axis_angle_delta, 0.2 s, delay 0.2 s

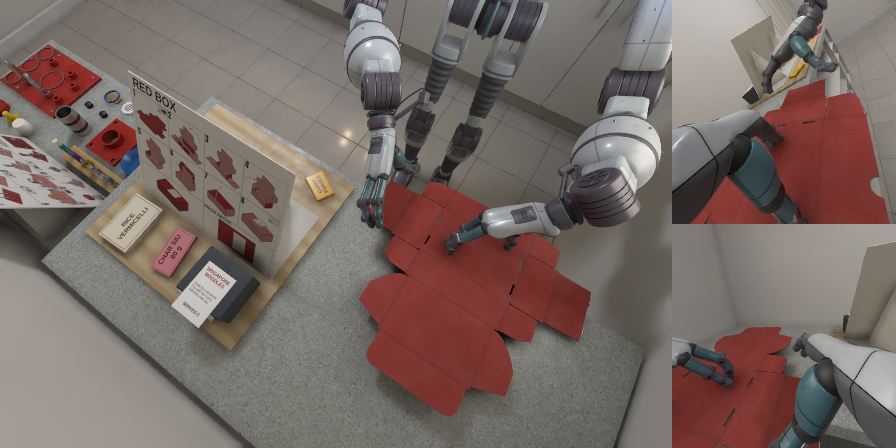R 628 -43 894, 26 60 -75, 97 -17 20, 119, tips 21 -44 130, 30 160 131, 6 161 132. L 651 168 868, 22 -5 -97, -42 90 -14, 119, tips 21 14 152, 30 -130 154, 6 -130 155. Base. Camera 1010 -28 1620, -33 -17 -93, -41 91 -2

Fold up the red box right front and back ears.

right position: -0.2 0.7 -2.3; rotation: -0.18 -0.98 0.00 12.3; thumb: 0.0 -0.1 0.0; index: 0.0 0.0 0.0; middle: 0.0 0.0 0.0
left position: -0.1 0.0 -1.0; rotation: -0.22 -0.98 0.00 11.9; thumb: 0.2 -0.3 0.1; index: 0.0 0.0 0.0; middle: 0.0 -0.2 0.0
base: 0.0 0.0 0.0
